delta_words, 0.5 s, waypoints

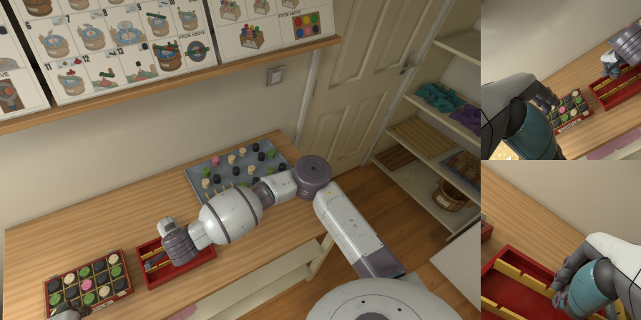R -232 956 446, -2 100 8, -45 -8 89, 0, tips 21 49 153, 33 67 154, 9 68 154. L -307 693 92, 1 100 1, 48 0 -88, 119, tips 21 14 152, 30 -130 154, 6 -130 154. Base. Camera 1024, 1 75 66, 100 -1 0

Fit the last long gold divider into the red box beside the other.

R left 2 down 7 near 1 tipnear 1t502516494i498491496m499493496 L right 0 B500500500
